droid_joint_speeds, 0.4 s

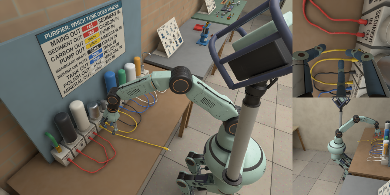R joints -24 39 70 0 48 46, 589 280 890, 18 15 -97, 91 -40 11, 47, tips 0 -52 147, 18 11 147, -18 11 147. Torso joints 204. Base. Camera 48 754 1766, 37 -63 -68, -86 -51 0

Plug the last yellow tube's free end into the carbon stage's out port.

[-0.06, 0.41, -0.66, -0.23, 0.61, -0.72, 0.67, 0.000, 0.000, 0.000, 0.000, 0.000, 0.000, 0.000, 0.000, 0.000, 0.000, 0.000, 0.000, 0.000]
